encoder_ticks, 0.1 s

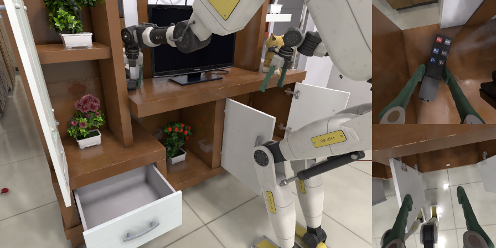R joints 24 19 -34 128 3 -97 36, 391 -180 658, 26 0 -97, 0 -100 0, 124. L joints 77 2 15 51 13 -75 134, 799 402 666, 31 -2 -95, -31 -95 -8, 49. Torso joints 338. Camera -321 783 980, 76 -48 -43, -53 -85 0
2324,2264,1658,3508,2079,939,2456,124,2920,2072,2224,2629,2192,1196,3574,49,338

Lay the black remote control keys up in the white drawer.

2323,2264,1658,3508,2079,939,2456,124,2917,2072,2219,2652,2198,1175,3571,40,338
